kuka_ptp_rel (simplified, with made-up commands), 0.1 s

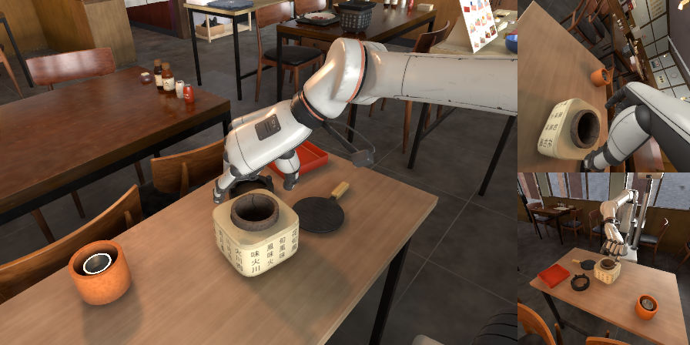R joints 18 -19 119 19 57 -105, 527 -60 165, 30 -27 -91, 67 74 1, 82, tips 21 -4 176, 21 137 178, 9 61 105, -14 57 94, -30 55 84. Torso joints 306. Camera 217 389 585, 46 -68 -57, -84 -54 -3

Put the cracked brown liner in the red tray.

PTP_REL {A1 0.04, A2 -0.02, A3 0.50, A4 0.39, A5 -0.45, A6 -0.26}
GRIP(81.5)
